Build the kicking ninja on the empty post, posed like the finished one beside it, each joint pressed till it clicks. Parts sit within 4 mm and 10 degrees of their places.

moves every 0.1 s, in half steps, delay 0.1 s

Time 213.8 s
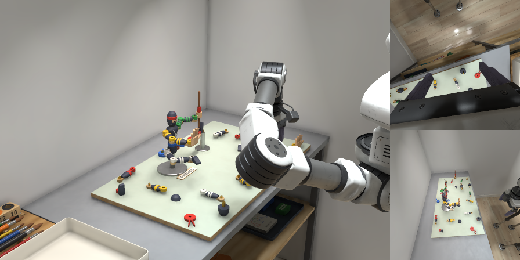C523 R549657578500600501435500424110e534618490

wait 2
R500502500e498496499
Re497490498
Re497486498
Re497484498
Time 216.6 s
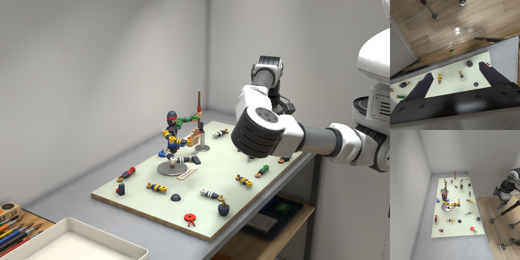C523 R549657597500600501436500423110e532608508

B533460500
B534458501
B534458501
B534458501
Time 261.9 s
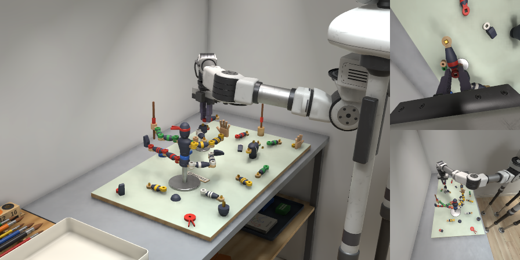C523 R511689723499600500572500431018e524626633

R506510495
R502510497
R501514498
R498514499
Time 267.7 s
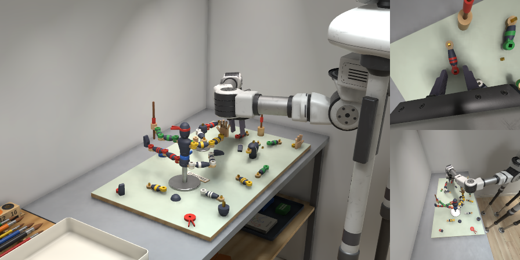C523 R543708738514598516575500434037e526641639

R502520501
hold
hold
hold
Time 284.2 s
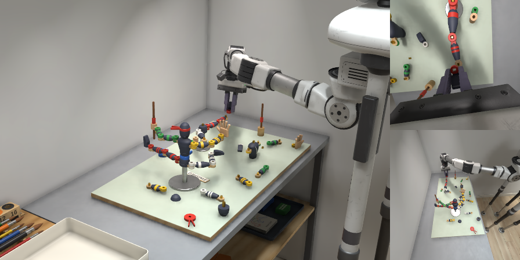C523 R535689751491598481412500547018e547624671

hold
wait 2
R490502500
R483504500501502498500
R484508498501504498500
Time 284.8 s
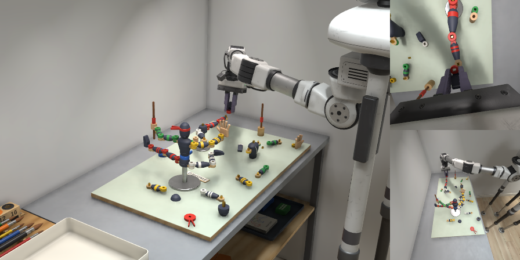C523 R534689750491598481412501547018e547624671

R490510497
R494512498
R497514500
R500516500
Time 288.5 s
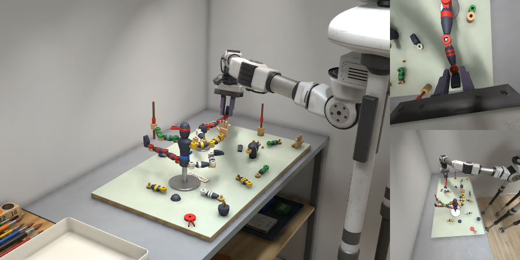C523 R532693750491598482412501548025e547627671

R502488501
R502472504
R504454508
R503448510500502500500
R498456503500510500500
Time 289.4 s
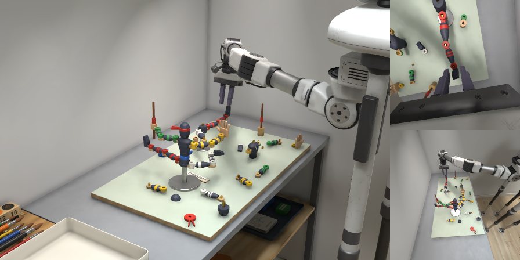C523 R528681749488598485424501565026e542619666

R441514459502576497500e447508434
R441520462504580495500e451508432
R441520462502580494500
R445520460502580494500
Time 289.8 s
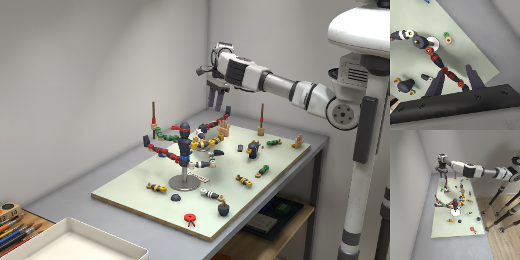C523 R515684740485599495471500596051e532621651

R445520460501580496500
R445522457499578494500
R448522456499578494500
R449522455499580494500
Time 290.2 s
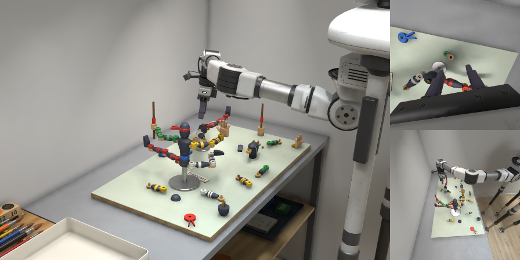C523 R503688731488599503529501596051e526624639

R448522452498580496500
R450526450496580495500
R450526450496580495500
R451526449495578496500
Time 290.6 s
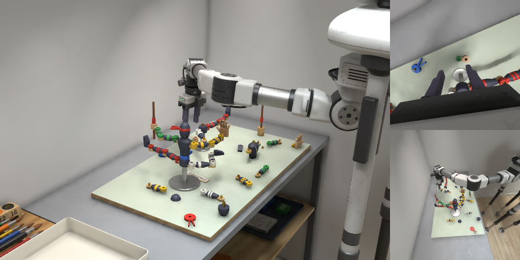C523 R492693721494600506577500563051e523629630

R451526449495578496500
R451526449494580498500
R451526449496580499500
R449526448496578499500
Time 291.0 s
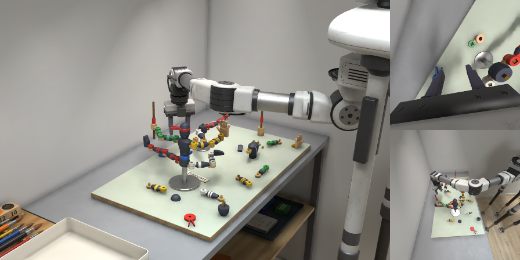C523 R482699710499600504599500510051e522633626

R451524449496576499500
R459522455496566502500
R467518463496554502500
R476512475497538500500
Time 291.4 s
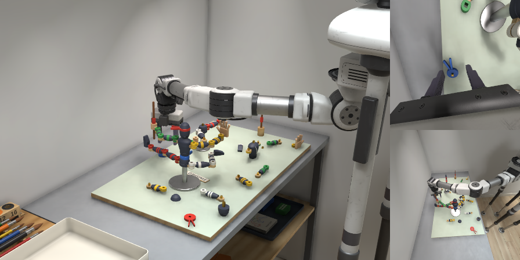C523 R472704700500600501592500460051e521635623

R485508486499524502500
R494504495
R498502499
hold
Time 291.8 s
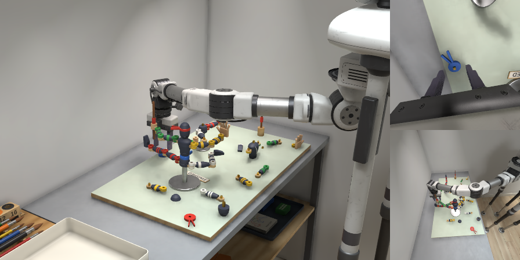C523 R469705697500600500585500447051e521636623

hold
R500500500
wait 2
R499508502500502500500
R499518502
R499530502
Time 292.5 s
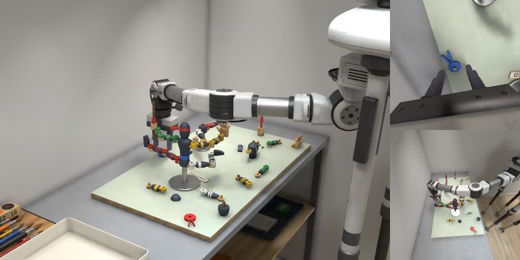C523 R469707697500600500584500446051e521637624

R499534502
R500526500
R500516500
R498508499
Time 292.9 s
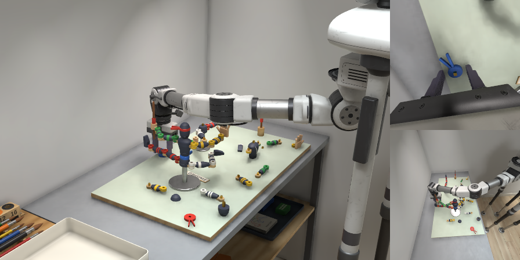C523 R469713697500600500584500446051e522640625

hold
R500500500
R500500500500500500460
R500500500500500500460
R500500500500500500460
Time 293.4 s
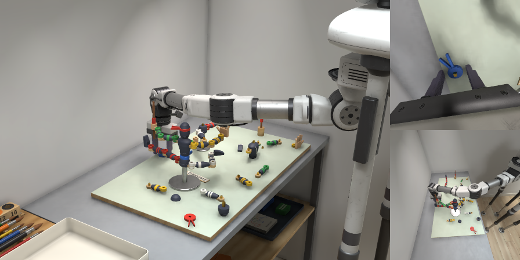C523 R469713697500600500584500446051e522640625

hold
R500500500500500500463
hold
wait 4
R500486500
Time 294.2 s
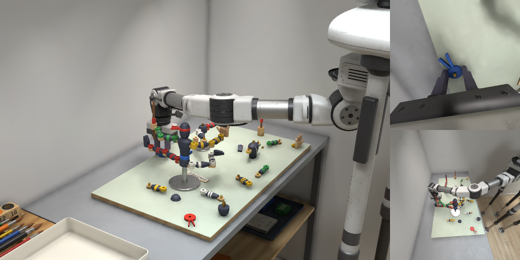C523 R469713697500600500584500446033e522640625

R504470501500504500500
R512454507500518500500
R524446515501536498500
R537438525501554498500
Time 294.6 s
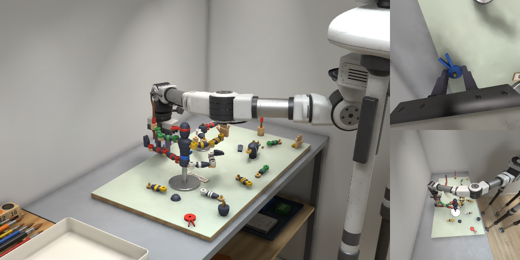C523 R470706698500600500579501438033e521635623

R549438531500568500500
R554440535500576500500
R557444534500578497500
R558450536500580497500
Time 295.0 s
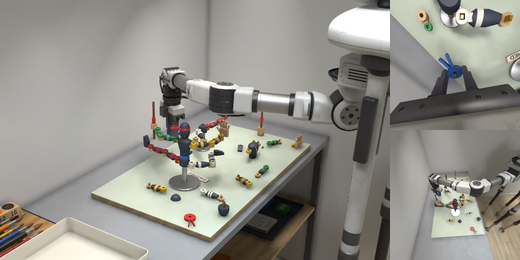C523 R481693705500600501539501408033e521629623

R559454534501580498500
R562462534500576500500
R562472531500574500500
R557484527500566500500
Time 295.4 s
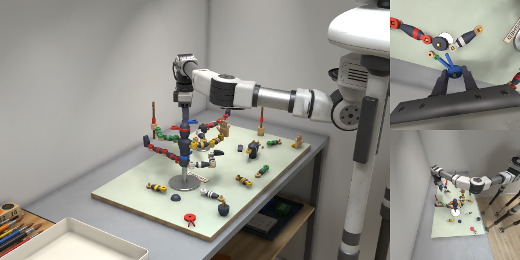C523 R494684712500600500482500402033e522624626

R551494522500554500500
R536498515500538500500
R521500508500524500500
R509500504
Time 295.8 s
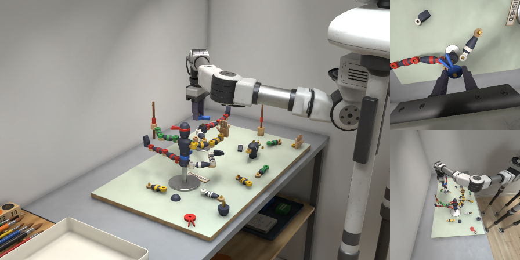C523 R503682716500600500448500414033e522624627

hold
hold
hold
hold
R506508495
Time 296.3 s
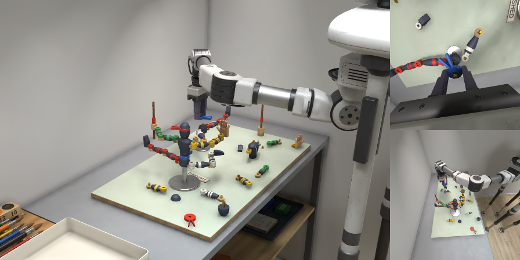C523 R504682717500600500446500416033e522624628

R513516492502502501500
R513518492
R509514494
R505514496
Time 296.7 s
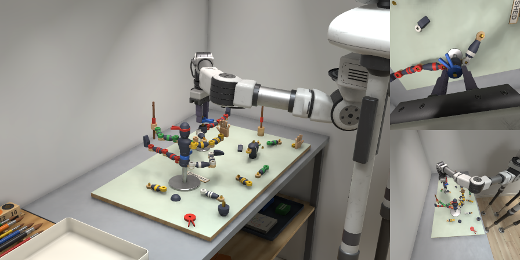C523 R507686715499600501445500416033e522625625

R501514498
R500514500
R500514500
hold
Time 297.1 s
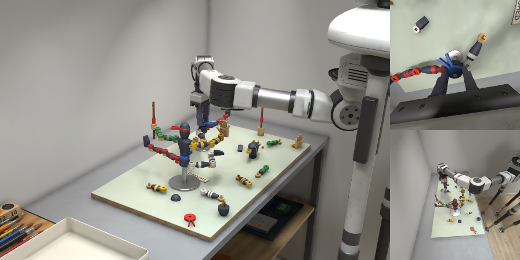C523 R507689715499600501445500416033e522627625

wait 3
R499508502
R499516502
R500522500
R500528500
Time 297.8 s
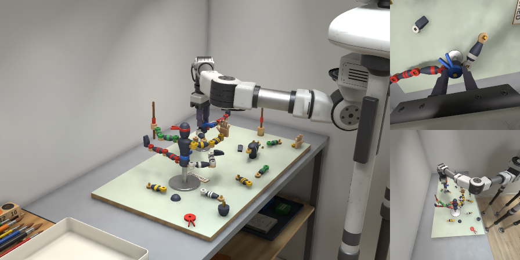C523 R507689715499600501445500416033e522627625

R499530502
R499532502
hold
hold
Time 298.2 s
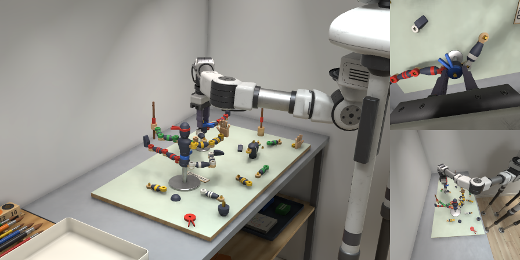C523 R507690715499600501445500416033e522628625

hold
R500522500
R500514500
R500508500
R500502500
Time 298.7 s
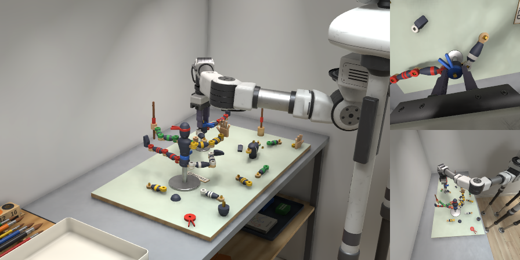C523 R507690715499600501445500416033e522627625

R499500502
R499498502
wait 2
R500496500500500500510
R500496500500500500509
hold
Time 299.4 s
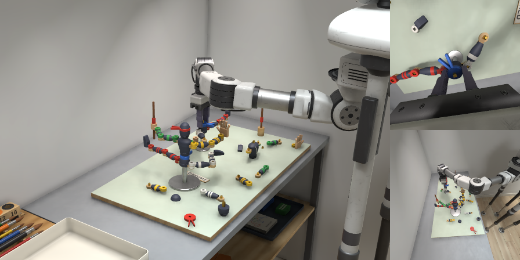C523 R507690715499600501445500416035e521627625

hold
hold
hold
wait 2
R500488500
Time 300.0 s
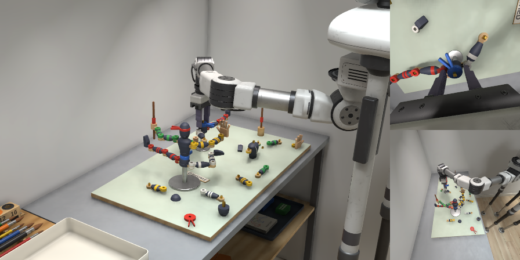C523 R507689715499600501445500416042e522627625

R500474500
R504466495
R510468487502498501497
R525476466503496502500
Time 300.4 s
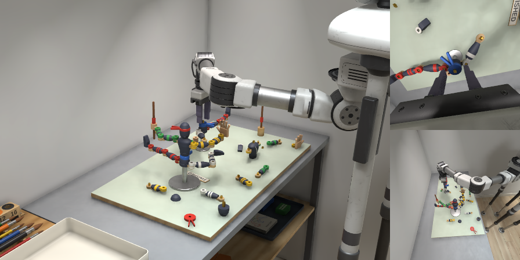C523 R508683714499600501446500416042e521624623

R542482444504494505500
R557486420502494507500e494486411
R565488406504492508500e499486397
R568494398504490508500e505486392
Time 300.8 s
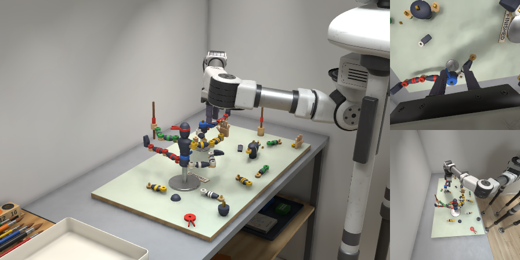C523 R519680698493600504450500413039e520620605

R567496396504490508500e513484392
R561496394504492508500e519490394
R555500392502492507500e525490392
R543504395504494505500e533496395
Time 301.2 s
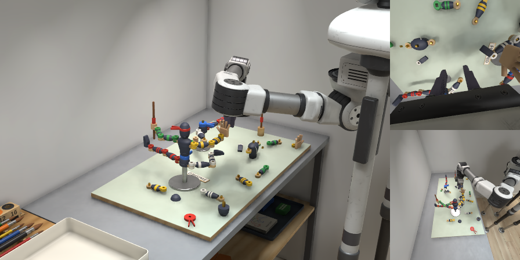C523 R532679675486599507456500410039e524617582

R531508401502496504500
R516512407502496504500
R503518412500498503500
R489524414500500503500
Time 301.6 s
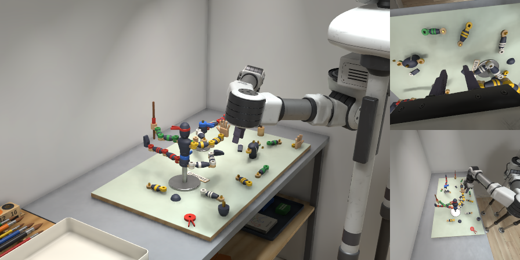C523 R536682655483598509458500409039e534618560

R474532414
R461542411500502503500
R451552412500504500500
R444560414500506500500
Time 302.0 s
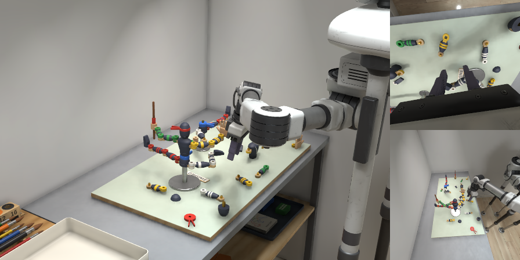C523 R528690636482598509456501410039e548624541

R441564422500506500500
R447560434499504502500e545536463
R456550448499504502500
R471534466
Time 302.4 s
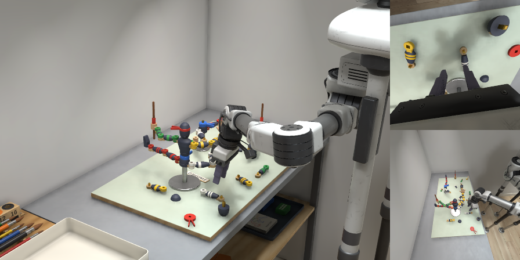C523 R517703622482598510453500412039e559631532

R481520479
R490510490
hold
hold
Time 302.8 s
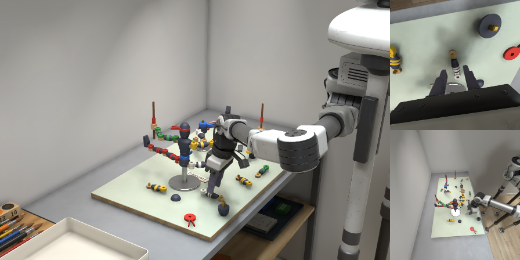C523 R514706619482598510453500412039e560631531

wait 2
R497506500500504500500
R493516502500506500500
R492526504
R492532504500502500500
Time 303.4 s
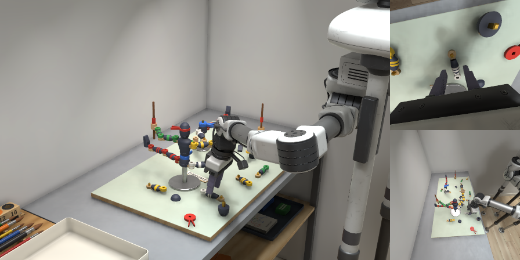C523 R513708619482598510450500413039e559633532

R493526502
R497516500
hold
R500502500
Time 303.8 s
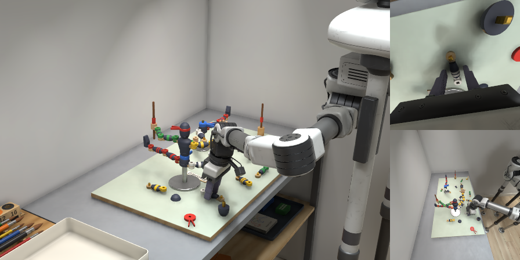C523 R512713620482598510450500413039e558635533

R500500500500500500461
hold
hold
hold
hold
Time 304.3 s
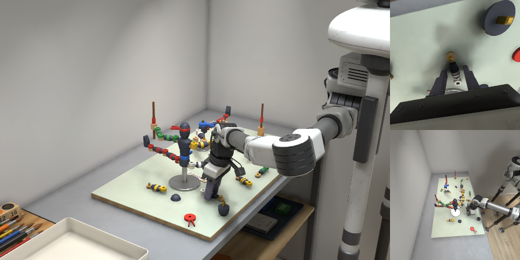C523 R512713620482598510450500413026e558635533

hold
hold
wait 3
R503488500
R506474499
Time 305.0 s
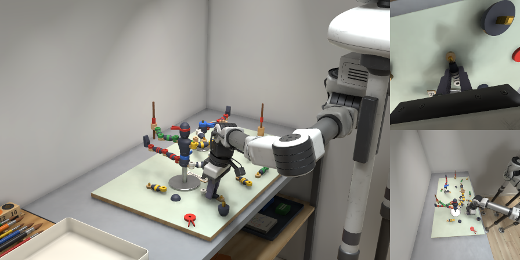C523 R512713620482598510450500413019e558634533

R516458505501496498500
R531446515500490497500
R548438533498482496500e481472516
R560434550496476495500e463474530
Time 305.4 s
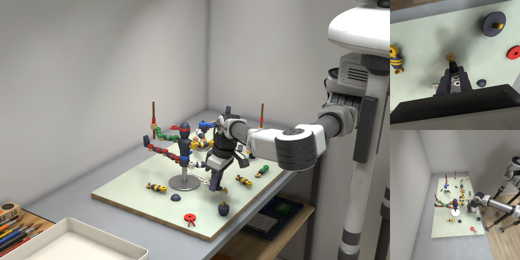C523 R517703622482598509455500411019e557629533

R562434564498472496500e448474544
R560440574500472497500
R553450579500472500500
R545462581499474502500
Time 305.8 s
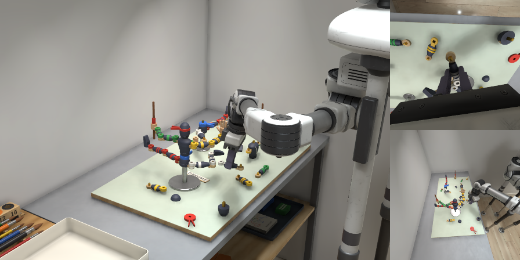C523 R530689636483598505473500404019e544622545

R531472580500478503500
R516480579500480503500
R502488578500482503500
R492494578500482503500
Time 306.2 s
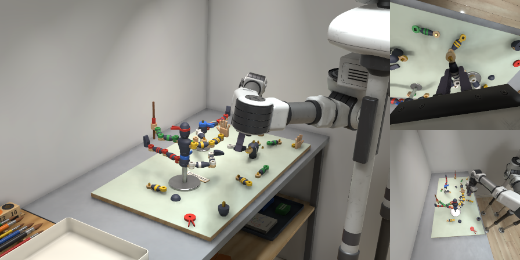C523 R536684653481598502490499401019e531618566

R477500582502482504500
R464504585500482503500e465508594
R450508588500482503500
R439512589502482501500
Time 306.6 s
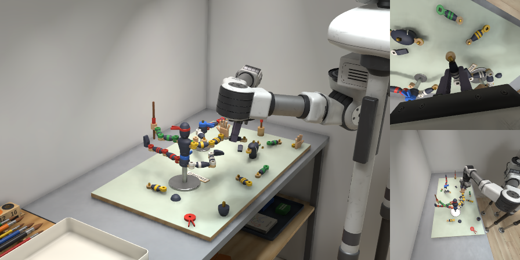C523 R530684671479598499503499400019e523619586

R430514588502482501500
R427516582500482500500
R432516569500486500500
R444512556502490501500
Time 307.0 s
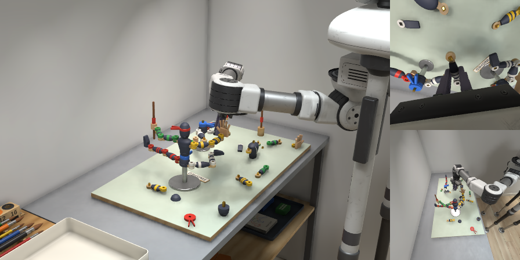C523 R516687689480598495517499401019e520621604

R461508536502494501500
R475506521502496501500
hold
R496500502
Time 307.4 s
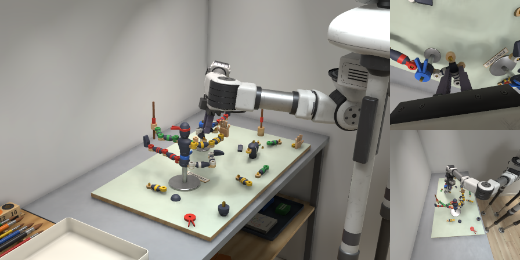C523 R508689697479598495521500402019e520623609

hold
R500500500
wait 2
R509504494
R518508489500500497500
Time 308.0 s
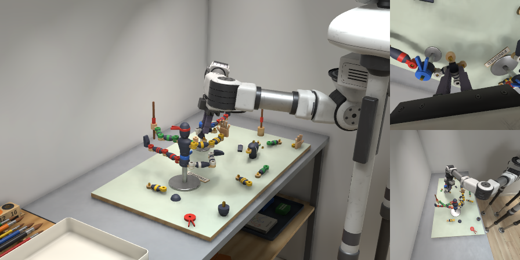C523 R509689696479598496521500402019e520623608

R525512483
R525512483
R520512487
R513510492
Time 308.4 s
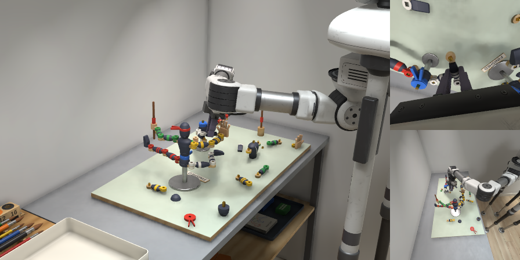C523 R514691693480598495521500402019e520623606

R505510496
R501512498
R500514500
R502512501
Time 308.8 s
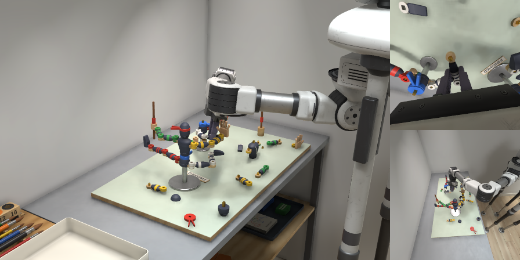C523 R514694692480598495521500402019e520624606

R499510502501500498500
hold
hold
R500502500500500500510
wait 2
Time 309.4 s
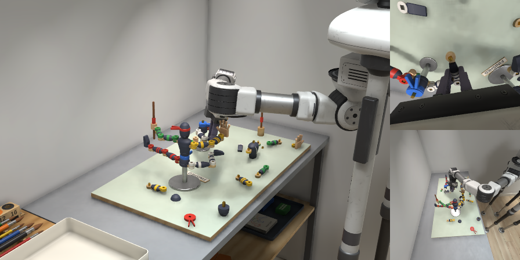C523 R514695693481598496521500402019e520625605

hold
hold
hold
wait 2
R502488501e500502500
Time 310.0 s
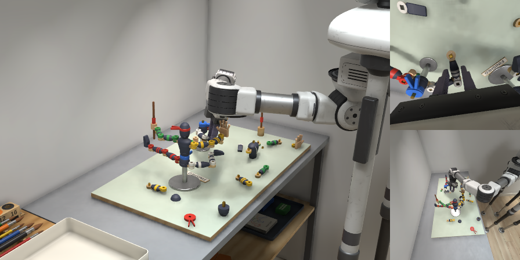C523 R514695693481598496521500402029e520625605

R503476502
R500472500501504496500
R494474498502506491471
R479482495503510482500
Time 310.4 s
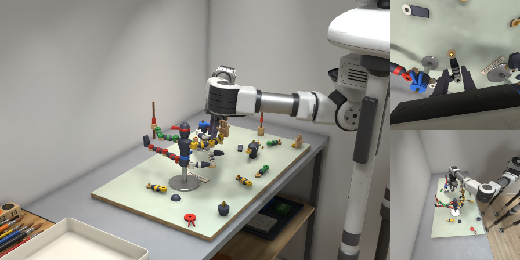C523 R515690693483598496519500402029e520624604

R468492493505514476500
R468500493505514476500
R476506495503510482500
R488514496
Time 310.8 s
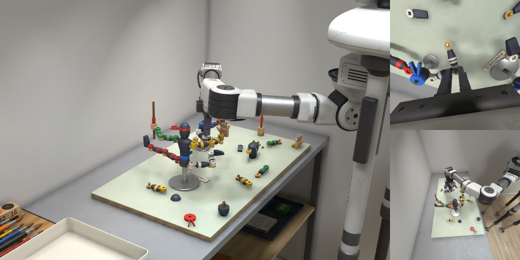C523 R509689691498600500511500401002e520628601

R496522499500502497500
R500524500
R500524500
R500528500
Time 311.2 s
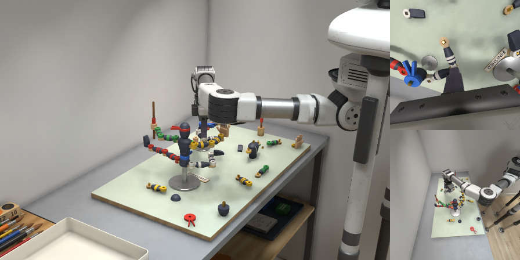C523 R508692691500600501509501400000e520630601

R500534500
hold
hold
R502522501
